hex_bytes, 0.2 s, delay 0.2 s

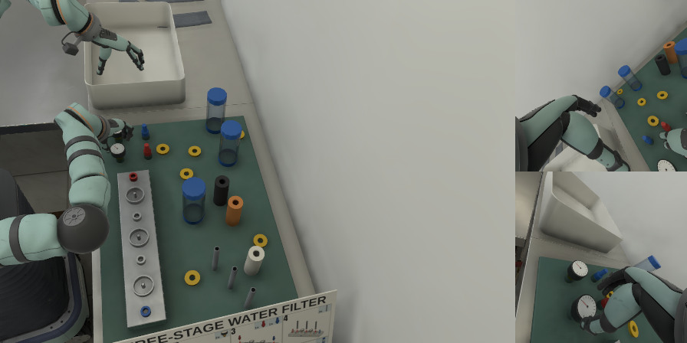R -270 898 690, 0 100 0, 57 0 82, 50, tips 13 9 105, 18 71 106, 4 71 105. L -248 702 774, 0 100 0, -93 0 -37, 81, tips 13 10 103, 18 -89 104, 3 -90 105. Base. Camera 985, 11 81 57, 99 -14 0

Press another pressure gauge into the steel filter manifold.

7FD7F48C980080080073A7FE8388008017DA7FE8017CF800800800800800800800000800800800800800800800800800800800800
